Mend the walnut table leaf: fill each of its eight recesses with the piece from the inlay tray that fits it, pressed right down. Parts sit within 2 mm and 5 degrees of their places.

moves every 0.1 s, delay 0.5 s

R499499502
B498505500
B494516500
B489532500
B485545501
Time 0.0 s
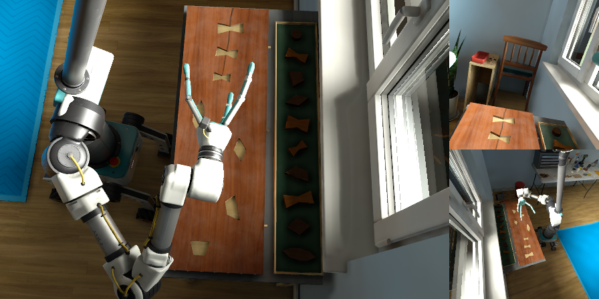C572 R496766381513507599595527485175t500404700i583548700m417548700e439817256

R500499509 B483552501
B483550500
B485542500
B490529500
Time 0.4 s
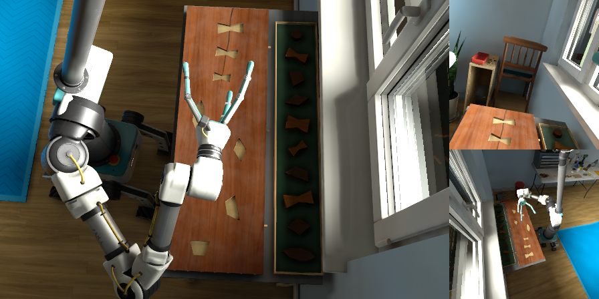C572 R496766383513506599595528485175t500404700i583548700m417548700e439817258

B495513500
hold
hold
hold
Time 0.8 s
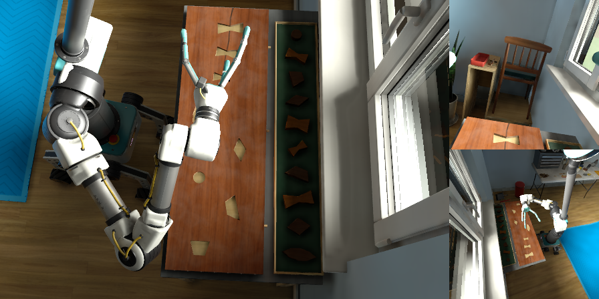C572 R494766407513507599595527485175t500404700i583548700m417548700e438817280

hold
hold
hold
hold
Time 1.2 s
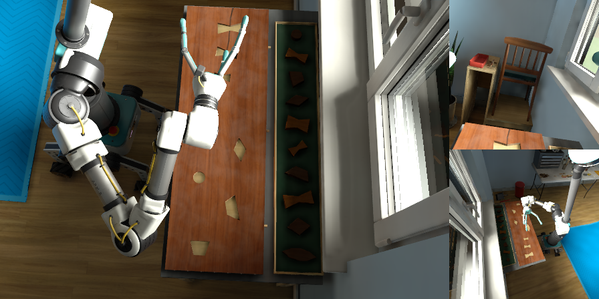C572 R493766414513507599595527485175t500404700i583548700m417548700e435817287

hold
hold
hold
R498494502e499501502
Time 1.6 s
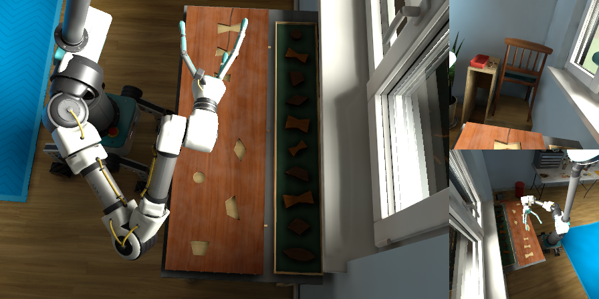C572 R493766412513507599595528485175t500404700i583548700m417548700e435817287

R497487502500500499500e498497506
R495477502e496489509
R495469503e495482511
R496463503499500499500e496477512
R498464502e496475512
R499468501e494476510
